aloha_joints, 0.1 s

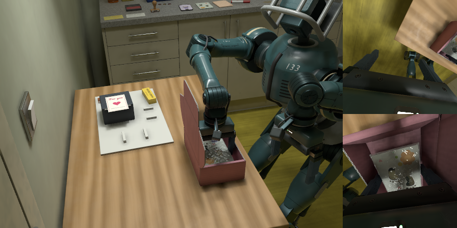R joints 107 -7 -103 68 -69 83 -3, 454 105 42, 0 -1 -100, 96 -27 0, 99. L joints 145 65 -125 98 -67 103 -151, 404 378 181, 0 0 -100, 0 -100 0, 110. Torso joints 273. Base. Camera 940 852 760, -35 -77 -54, -89 44 -5
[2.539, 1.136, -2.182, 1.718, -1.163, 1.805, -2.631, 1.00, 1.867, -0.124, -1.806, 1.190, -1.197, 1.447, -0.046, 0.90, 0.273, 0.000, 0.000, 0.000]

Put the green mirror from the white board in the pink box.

[2.539, 1.136, -2.182, 1.718, -1.163, 1.805, -2.631, 1.00, 1.839, -0.125, -1.825, 1.201, -1.217, 1.417, -0.037, 0.84, 0.273, 0.000, 0.000, 0.000]
